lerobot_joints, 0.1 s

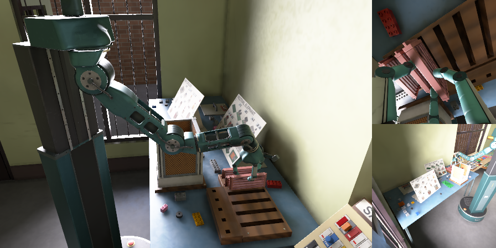R joints -33 38 61 23 -66 143, 528 343 875, 0 0 -100, -38 -92 0, 50, tips 0 -47 153, 6 4 150, -41 24 152. Torso joints 709. Base. Camera 728 -549 1565, -44 78 -44, 87 49 -1
{"j1.pos": -33.4, "j2.pos": 38.3, "j3.pos": 61.1, "j4.pos": 23.3, "j5.pos": -66.4, "j6.pos": 142.7, "grip.pos": 34, "thumb_x.pos": 0.0, "thumb_y.pos": -46.6, "thumb_z.pos": 152.5, "index_x.pos": 6.1, "index_y.pos": 3.5, "index_z.pos": 149.7, "middle_x.pos": -40.7, "middle_y.pos": 23.5, "middle_z.pos": 152.2, "t1.pos": 708.6, "forward.pos": 0.0, "left.pos": 0.0, "turn_left.pos": 0.0}

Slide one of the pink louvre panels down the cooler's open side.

{"j1.pos": -33.4, "j2.pos": 40.0, "j3.pos": 70.1, "j4.pos": 21.9, "j5.pos": -76.4, "j6.pos": 147.1, "grip.pos": 31, "thumb_x.pos": 0.0, "thumb_y.pos": -45.8, "thumb_z.pos": 152.5, "index_x.pos": -2.5, "index_y.pos": -1.2, "index_z.pos": 144.2, "middle_x.pos": -39.6, "middle_y.pos": 22.9, "middle_z.pos": 152.1, "t1.pos": 708.6, "forward.pos": -0.2, "left.pos": 0.0, "turn_left.pos": 0.0}
